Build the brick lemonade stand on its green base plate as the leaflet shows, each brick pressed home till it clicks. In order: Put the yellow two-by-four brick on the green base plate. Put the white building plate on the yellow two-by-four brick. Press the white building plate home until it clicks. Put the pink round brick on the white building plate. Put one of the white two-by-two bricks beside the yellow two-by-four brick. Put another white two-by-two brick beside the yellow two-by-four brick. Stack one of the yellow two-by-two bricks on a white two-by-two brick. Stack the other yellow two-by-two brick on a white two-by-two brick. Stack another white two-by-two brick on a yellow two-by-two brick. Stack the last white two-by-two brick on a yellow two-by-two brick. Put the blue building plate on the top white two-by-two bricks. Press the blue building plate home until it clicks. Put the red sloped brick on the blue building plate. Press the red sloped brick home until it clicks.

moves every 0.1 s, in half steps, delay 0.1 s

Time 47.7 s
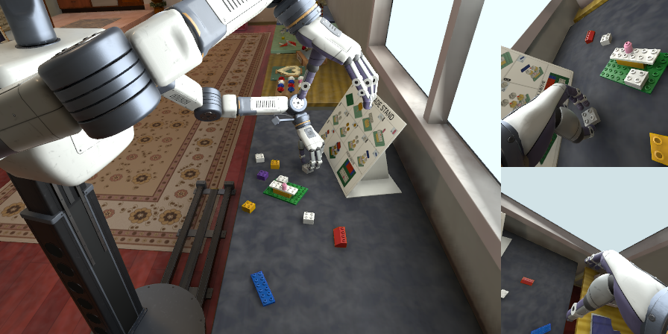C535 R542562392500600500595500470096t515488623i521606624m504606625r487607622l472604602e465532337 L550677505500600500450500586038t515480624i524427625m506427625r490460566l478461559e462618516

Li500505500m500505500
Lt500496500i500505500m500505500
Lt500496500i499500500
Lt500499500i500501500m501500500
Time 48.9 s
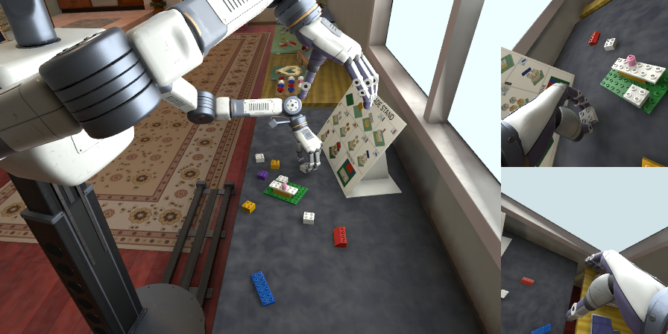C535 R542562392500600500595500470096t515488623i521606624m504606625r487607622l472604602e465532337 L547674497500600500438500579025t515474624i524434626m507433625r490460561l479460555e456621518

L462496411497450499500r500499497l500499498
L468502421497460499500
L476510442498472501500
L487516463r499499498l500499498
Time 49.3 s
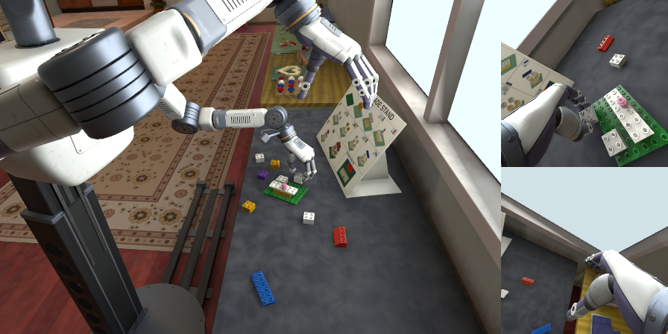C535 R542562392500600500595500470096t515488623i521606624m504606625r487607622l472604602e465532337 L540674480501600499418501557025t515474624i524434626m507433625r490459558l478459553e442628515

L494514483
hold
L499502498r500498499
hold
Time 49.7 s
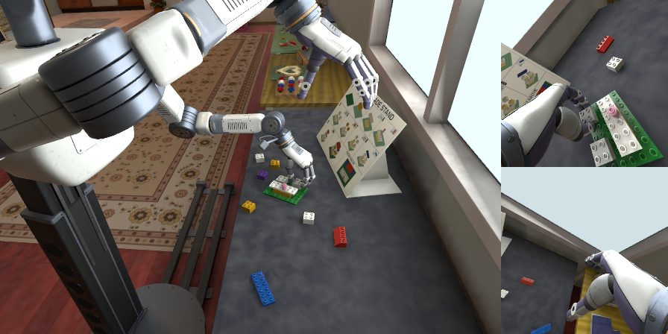C535 R542562392500600500595500470096t515488623i521606624m504606625r487607622l472604602e465532337 L538676477500600499416501554025t515474624i524434626m507433625r490459556l478458551e440631512

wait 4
L501504502497498499500
L501506502496496500500
L500508500
L500506500
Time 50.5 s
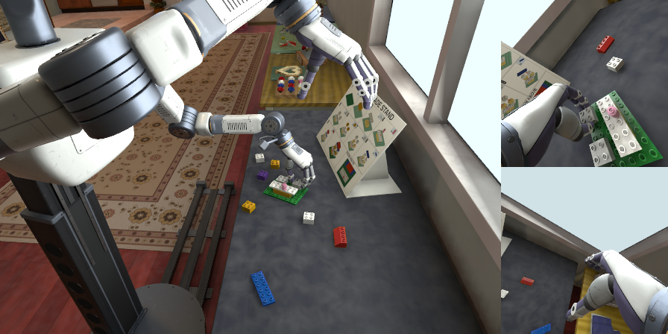C535 R542562392500600500595500470096t515488623i521606624m504606625r487607622l472604602e465532337 L538676477500600497415502553025t515474624i524434626m507433625r490457556l478458551e440631511

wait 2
L500502500
L500504500
L500508500
L500512500
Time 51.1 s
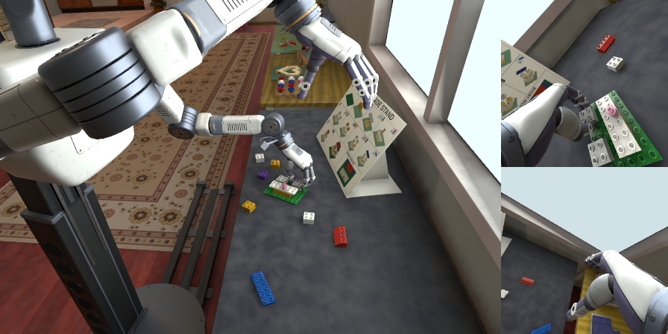C535 R542562392500600500595500470096t515488623i521606624m504606625r487607622l472604602e465532337 L538677477500600497415502552025t515474624i524434626m507433625r490457556l478458551e439631511

L500516500
L500520500
L500518500
hold
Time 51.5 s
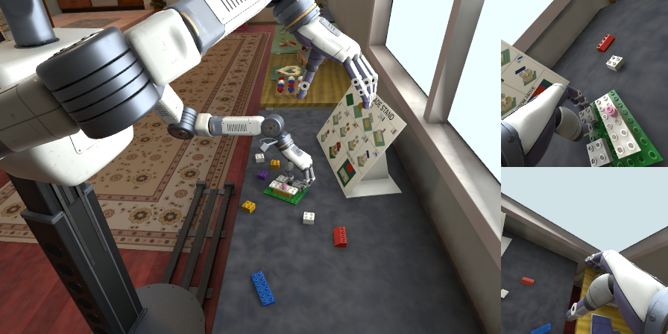C535 R542562392500600500595500470096t515488623i521606624m504606625r487607622l472604602e465532337 L538678477501600497415502552025t515474624i524434626m507434625r490457556l478458551e439632511

hold
hold
L500508500t502483495i499508497m499508497
L500502500t500499500i500500501m500501500
L500500500t500502500i500498500m500498500
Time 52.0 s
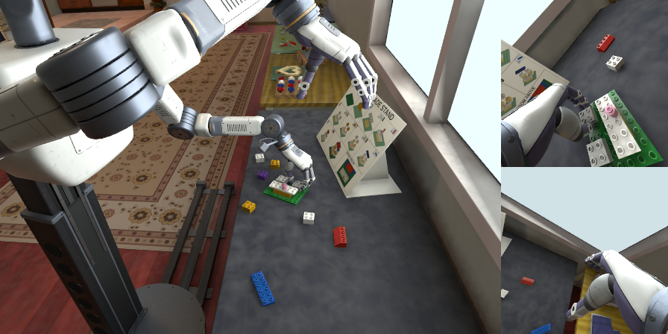C535 R542562392500600500595500470096t515488623i521606624m504606625r487607622l472604602e465532337 L538678476500600497415502552026t515475624i524434625m507434625r490457556l478458551e439632511

L498498501t500504500i500496500m500496500e497504495
L496484505t500509500i500489499m500489500r500501502l500501501
L492468514500496500500t500509500i500488499m500489500r500503503l501503503
L481458545502486499500t500505500i500493500m500493500r500502506l501502505
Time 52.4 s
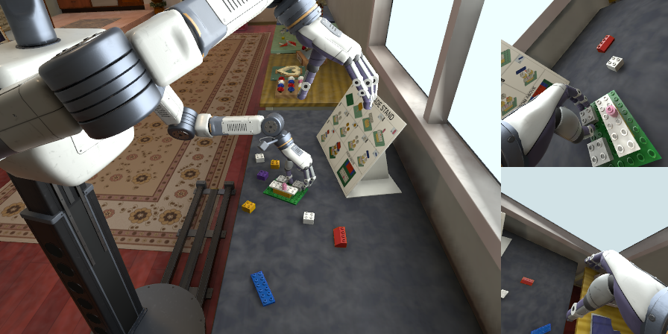C535 R542562392500600500595500470096t515488623i521606624m504606625r487607622l472604602e465532337 L538676477500600497415502552040t515482624i524426625m507426625r490458557l478459551e439632511

L465464573503476501500m499499500r500501504
L456478593503468501500t500499500l500500502
L452492598503464501500r500500502l500500502
L450502601503460501500
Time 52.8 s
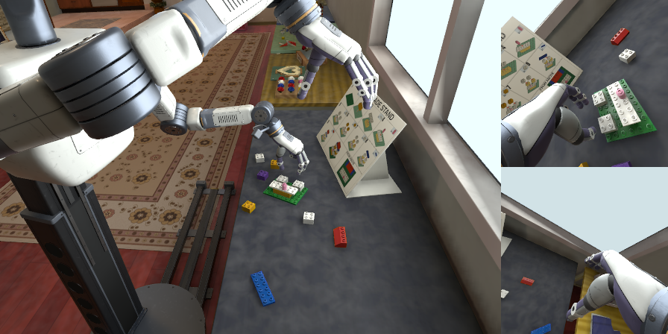C535 R542562392500600500595500470096t515488623i521606624m504606625r487607622l472604602e465532337 L531670491501600498407501537047t515484624i524422625m506422625r490459561l478461556e431630516

L452506598503462501500r500500502
L459508586503470501500r500500502l500500502
L469512568503480501500r500500502
L479514546503488501500r500500502
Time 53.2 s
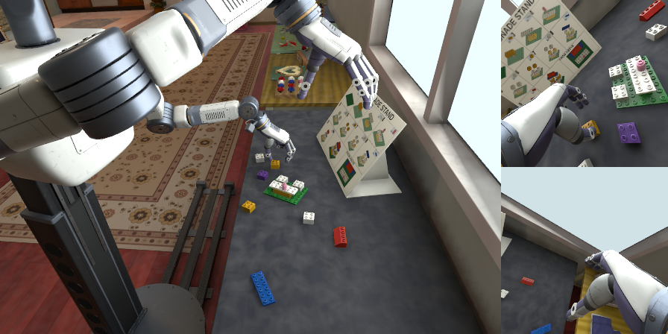C535 R542562392500600500595500470096t515488623i521606624m504606625r487607622l472604602e465532337 L522671509501600500401501515047t515484624i524422626m506423625r490459564l478461558e418629518

L488514526r500500502l501500501e487502494
L495510510
hold
L500500500500500500500
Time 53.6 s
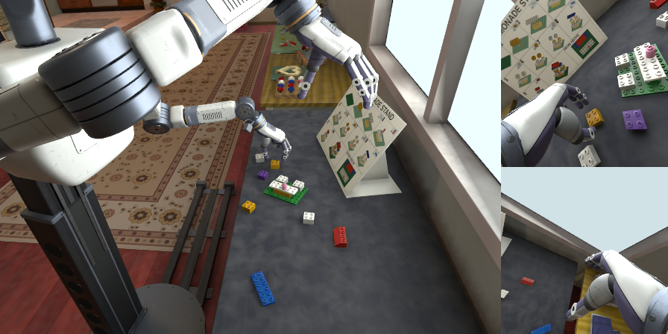C535 R542562392500600500595500470096t515488623i521606624m504606625r487607622l472604602e465532337 L520674514500600500401500511047t515484624i524422626m506423625r490459566l479461559e414629518

hold
hold
L499514498t500495500i500505500m500505500
L498528497
L498532497i500505500m500505500
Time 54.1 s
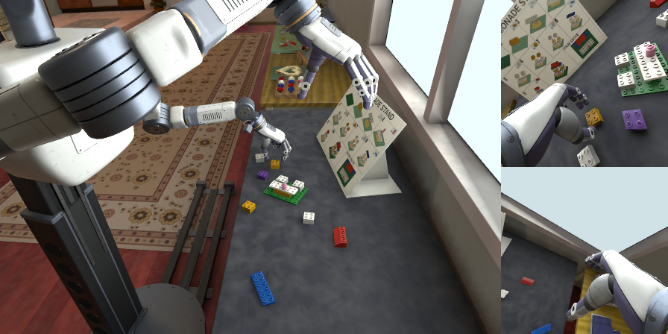C535 R542562392500600500595500470096t515488623i521606624m504606625r487607622l472604602e465532337 L520674514501600500401500511045t515483624i524423626m506424625r490459566l479461559e414629518

L499526498t500496500i500506500m500505500
L499516498t500496500i500505500m500505500
Li500506500m500505500
Lt500496500i500506500m500505500
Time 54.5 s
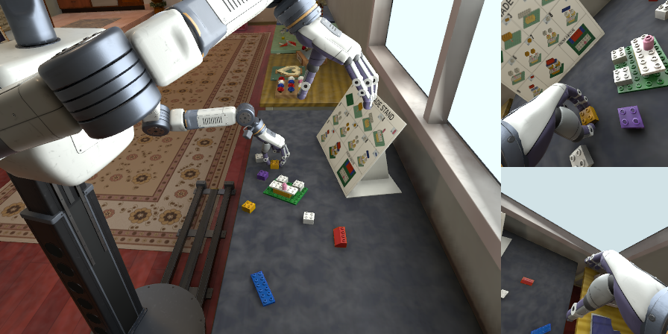C535 R542562392500600500595500470096t515488623i521606624m504606625r487607622l472604602e465532337 L520679514500600500401500511031t515477624i524431626m506431625r490459566l479461559e414630516

Lt500501500i500506500m500505500
Lt501488497i499505498m500504498r500500499l500500499
Lt502475493i498510497m500509496r500500497l500500498
Lt504464487i498514495m500513494l501500497
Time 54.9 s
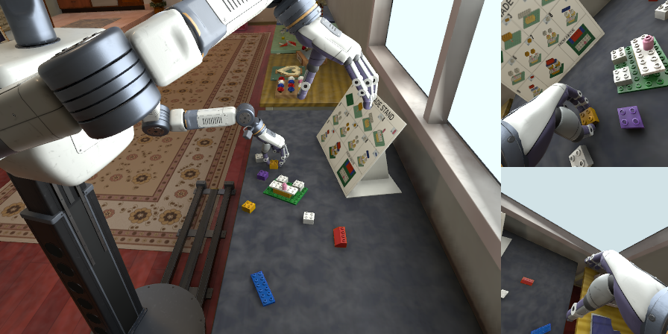C535 R542562392500600500595500470096t515488623i521606624m504606625r487607622l472604602e465532337 L520679514500600500401500511027t515477624i524435625m506434625r490459566l479461559e414630516

L501490497t504467488i498515495r500500497
L501472494500504500500t504467487i498518494m499516493r500500497l501499497
L505456474500514500500t504467488
L511452442498530501500r500500497l500500498
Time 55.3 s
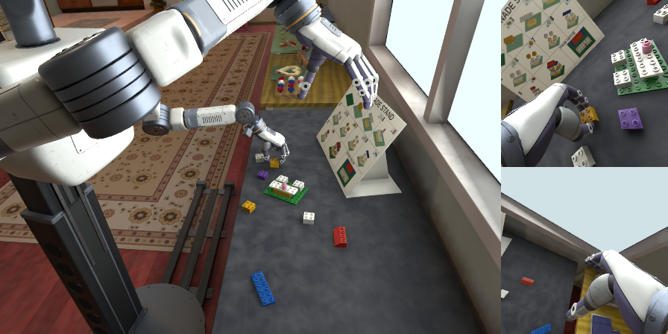C535 R542562392500600500595500470096t515488623i521606624m504606625r487607622l472604602e465532337 L520676513501600500401500513025t515474624i525434625m507434625r490459562l479460555e414630517

L516462415498544501500r500500497l500500498
L517474402497550499500
L515486406497546499500r500499497l500499498
L513496417497540499500
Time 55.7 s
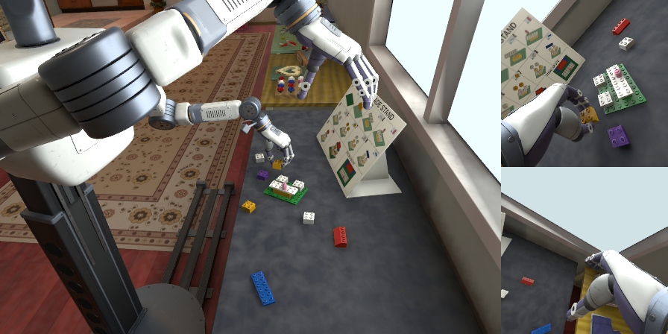C535 R542562392500600500595500470096t515488623i521606624m504606625r487607622l472604602e465532337 L522670499500600500407500536025t515475624i525434625m506434625r490460559l479460553e420627521

L511504437498526501500
L506512461500514500500r499499499l500499499
L504512479
hold
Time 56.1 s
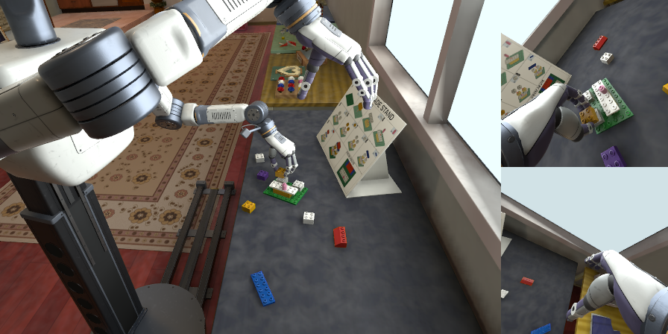C535 R542562392500600500595500470096t515488623i521606624m504606625r487607622l472604602e465532337 L525670486500600499416500554025t515475624i525434625m506434625r490458557l478459551e426627521

Lr500499499
hold
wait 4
L501504502499498498500
L501506502
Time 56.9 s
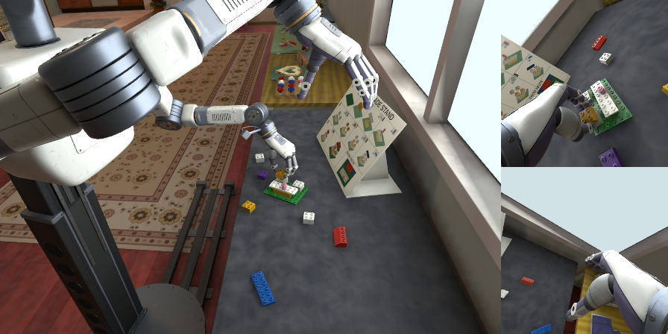C535 R542562392500600500595500470096t515488623i521606624m504606625r487607622l472604602e465532337 L525671485500600499416501554025t515475624i525434625m506434625r490457556l478459551e426627521

L501508502
L501506502500498500500
L500504500
hold
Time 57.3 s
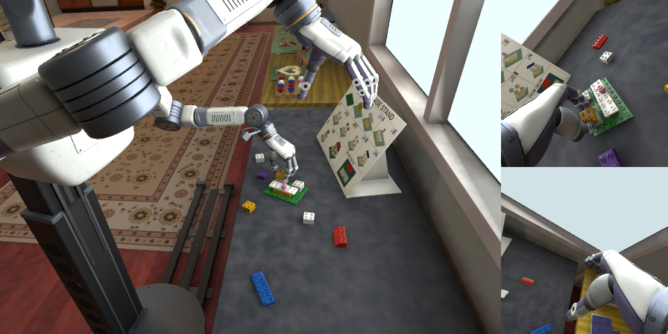C535 R542562392500600500595500470096t515488623i521606624m504606625r487607622l472604602e465532337 L525672485501600499415502553025t515475624i525435625m506434625r490457556l478459551e426628520

L499502498
L502504499
L502508499
L500512500
L500516500t505466487i496517494
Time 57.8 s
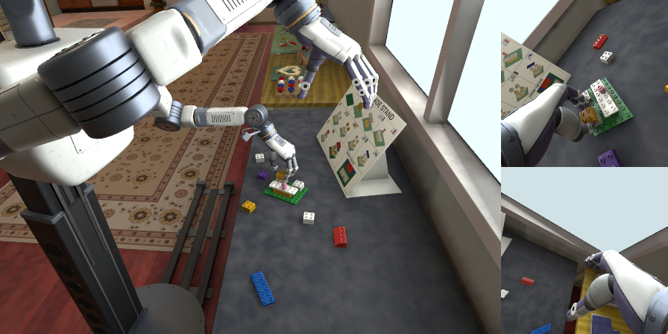C535 R542562392500600500595500470096t515488623i521606624m504606625r487607622l472604602e465532337 L525672485501600499415502553025t515475624i525435625m506434625r490457556l478459551e426628520

L500520500
hold
hold
L501508502t504474492i499513496m499512496
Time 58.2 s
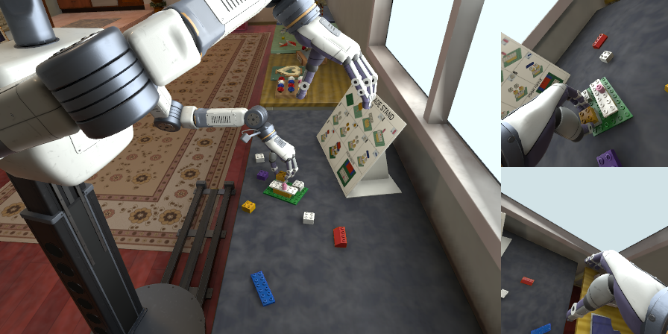C535 R542562392500600500595500470096t515488623i521606624m504606625r487607622l472604602e465532337 L525673485502600499415502553025t515475624i523435625m506434625r490457556l478459551e426628519

L501502502t501491498i500505499m500504499e498504497
L501500502t500501500i500499500m500499500e497504495
L500498500t500503500i499497500m500497500
L496482498t500505500i499495500m500495500
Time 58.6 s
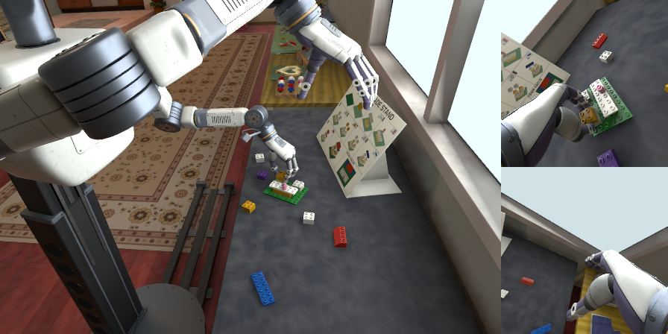C535 R542562392500600500595500470096t515488623i521606624m504606625r487607622l472604602e465532337 L525673485501600499415501553029t515477624i524433626m506433625r490457556l478459551e426628519

L489464490t500510500i500488500m500488500r500500503l500500503
L467456466500502500500t501508500i501491500m500491500r500501504l500501503
L443462439500504500500t501504500m500495500r500502507l501502506
L425486419501504502500r500501504
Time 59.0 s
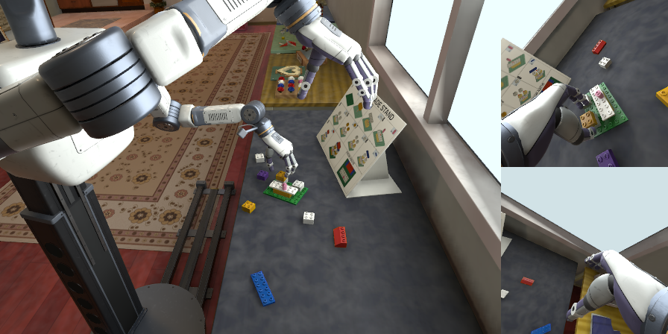C535 R542562392500600500595500470096t515488623i521606624m504606625r487607622l472604602e465532337 L521667481501600499415502553048t515485624i523423626m506422625r490458559l478459554e424628520

L420508415501504502500t500499500r500499504l500500503
L418522412501504502500t500499500r500500502l500500502e443524460
L423524416501504502500r500500502l500500502e442522456
L433524426501504502500e449518459
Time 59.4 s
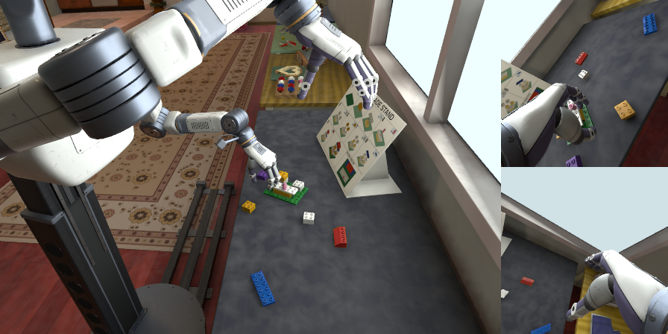C535 R542562392500600500595500470096t515488623i521606624m504606625r487607622l472604602e465532337 L507667467501600499417501555047t515485624i524422626m506422625r490458564l478460558e414631515

L446524442r500501501
L464522461500502500500r500501501
L479518478
L492512491
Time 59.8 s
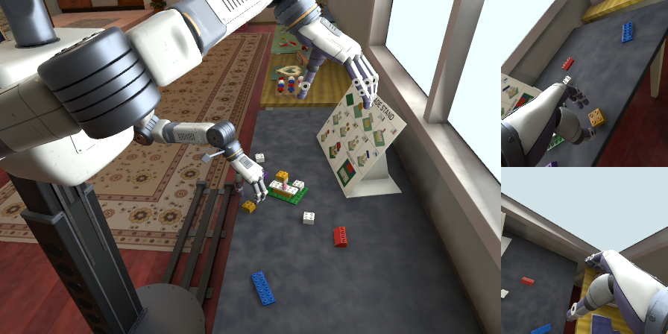C535 R542562392500600500595500470096t515488623i521606624m504606625r487607622l472604602e465532337 L496672454500600500418500557047t515484624i524422626m506422625r490460565l478460559e406633508

hold
hold
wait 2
L498514501t500495500i500505500m500505500
L497528502
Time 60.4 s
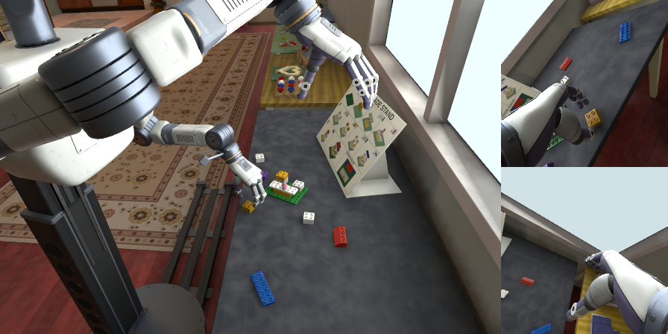C535 R542562392500600500595500470096t515488623i521606624m504606625r487607622l472604602e465532337 L495673453500600500418500557047t515484624i524422626m506422625r490460566l478460559e404634507

L496532500i500505500m500505500
L497526499t500496500i500506500m500505500
L500516500t500496500i500505500m500505500
Li500506500m500505500
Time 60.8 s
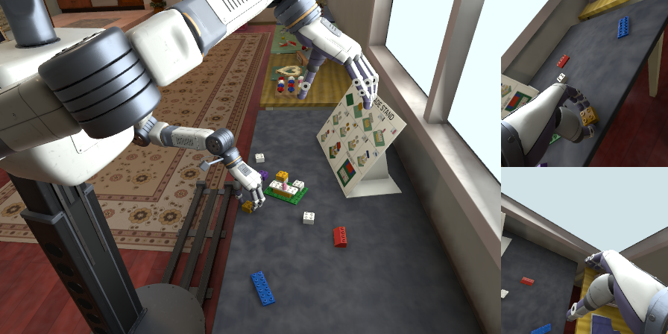C535 R542562392500600500595500470096t515488623i521606624m504606625r487607622l472604602e465532337 L495679454500600500418500557036t515479624i524428626m506429625r490460566l478460559e403634507

Lt500496500i500506500m500505500
Lt500501500i500506500m500505500
Lt500494499i499503499m500502499
Lt501480495i499508497m500507497r500500498l501500498
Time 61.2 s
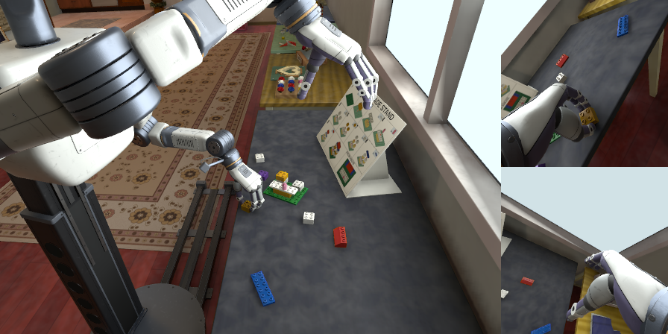C535 R542562392500600500595500470096t515488623i521606624m504606625r487607622l472604602e465532337 L495679454500600500418500557029t515478625i524434626m506434626r490460566l478460559e403634506

Lt503467489i498512495m500511494r500500497
L501490502t504466488i498515495m499514494l501500497
L504470502t504467488i497517495m499516494r500500497
L523448511500498500500i498518494r500500497l500500498
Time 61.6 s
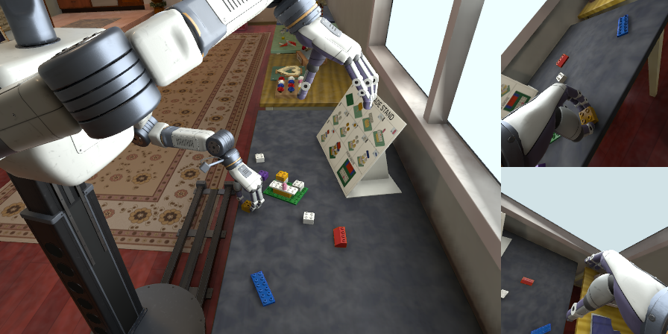C535 R542562392500600500595500470096t515488623i521606624m504606625r487607622l472604602e465532337 L495679454500600500418500557026t515475624i524434625m506434625r490460563l479460557e403634507

L553432526i498518494l500500498
L580436542r500500497l500500498
L598452552498498501500
L606466557r500499497l500499498e591494519
